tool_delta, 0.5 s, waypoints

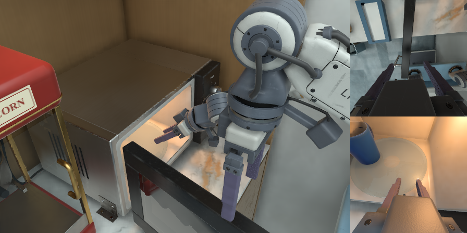R -44 599 717, -63 68 37, 52 1 86, 40. L 95 358 300, 0 100 0, 54 0 84, 80. Camera 1532, -1 59 81, 100 1 0

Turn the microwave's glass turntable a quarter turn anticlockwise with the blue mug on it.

R437501388500496499540 L500500500
